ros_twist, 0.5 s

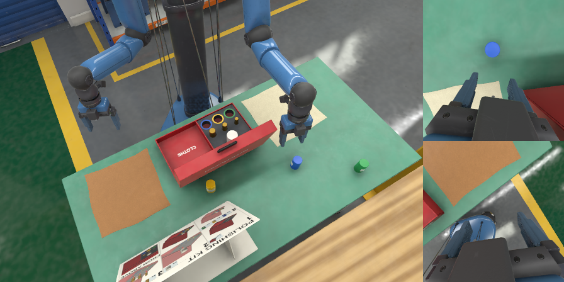R 355 -389 942, 19 -3 -98, -15 -99 0, 94. L 554 278 920, 17 0 -99, -1 -100 0, 62. Base. Camera 998 -77 1843, -48 7 -88, 20 98 -4

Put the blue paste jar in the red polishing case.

right_twist: {linear: {x: 0.000, y: 0.000, z: 0.000}, angular: {x: 0.00, y: 0.00, z: 0.00}}
right_gripper: {position: 0.094}
left_twist: {linear: {x: 0.112, y: 0.022, z: -0.004}, angular: {x: -0.01, y: -0.01, z: 0.09}}
left_gripper: {position: 0.062}
cmd_vel: {linear: {x: 0.000, y: 0.000}, angular: {z: 0.000}}
